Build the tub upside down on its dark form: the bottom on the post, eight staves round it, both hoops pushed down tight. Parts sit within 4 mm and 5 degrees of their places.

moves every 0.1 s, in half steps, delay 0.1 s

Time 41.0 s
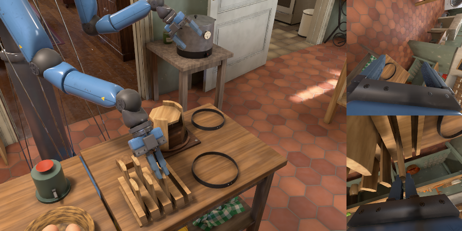C535 R493654392542576450585486550012e400597460 L523619565570571491567430474094e407604580

R496484499
R495466497
R491444496
R493432496500498500500
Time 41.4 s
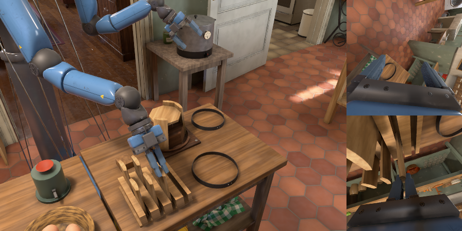C535 R493650392542576450585486550012e399597460 L523619565570571491567430474094e407604580

R513448505500490500500
R534474521500480500500
R533490541499460502500
R517496560500440500500
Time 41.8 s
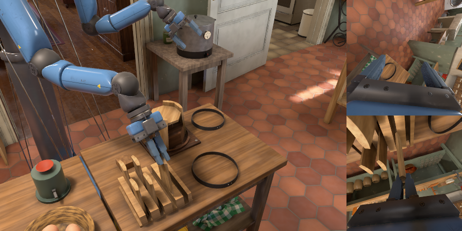C535 R495640394545576454581486556012e399597460 L523618565570571491567430474094e407604580

R489498576501432498500
R463498586501432498500
R453498593500430500500
R453498595500430500500
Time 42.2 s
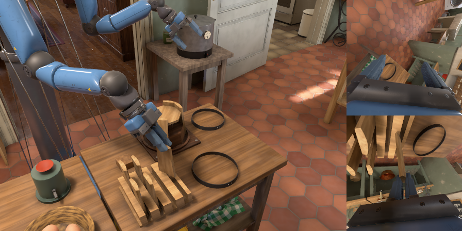C535 R494639409561576479547486587012e390600464 L523619565570571491567430474094e407604580

R455500596500430500500
R455502596502430501500
R455502596502430501500
R451500595502430501500
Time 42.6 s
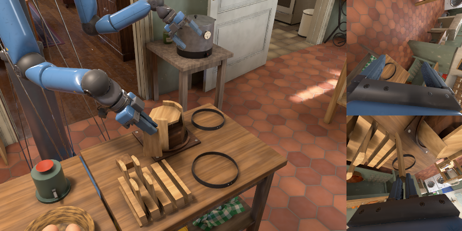C535 R484639430563576513496486599012e382603468 L523618565570571491567430474094e407604580

R448500596502430501500
R448500598502430501500
R450500599502430501500
R456500600502430501500
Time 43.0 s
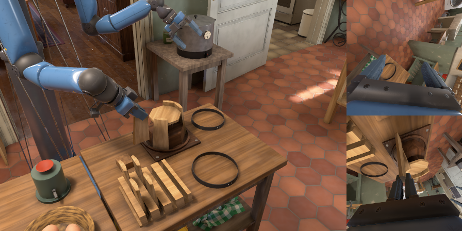C535 R474639451548576543447486584012e379603470 L523619565570571491567430474094e407604580

R470504600500432500500
R488508596500432500500
R515518585501436502500
R539528566501448502500
